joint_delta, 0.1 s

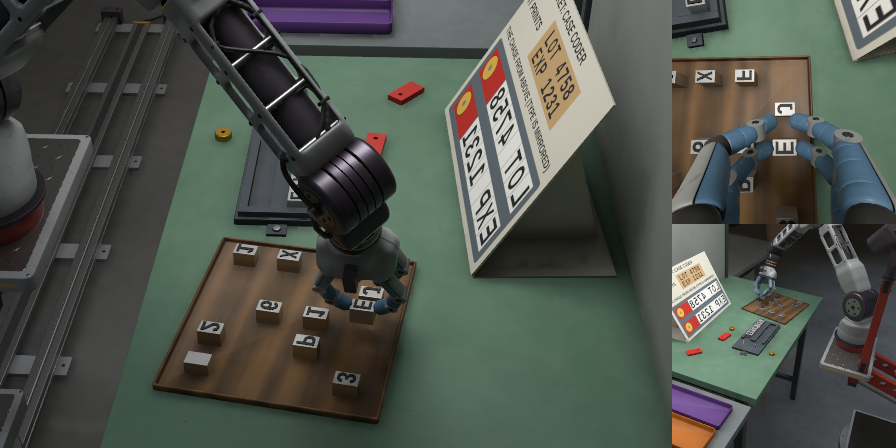R joints 29 39 95 28 58 -38, 838 -190 60, 7 41 -91, 99 -15 0, 12, tips 18 -14 145, 18 14 145, -18 21 146, -18 -21 147. Torso joints 355. Camera 857 -1201 927, -4 80 -60, 100 5 -1

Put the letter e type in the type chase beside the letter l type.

R486444549505501507488t500505499i500492498m500486496r500514495
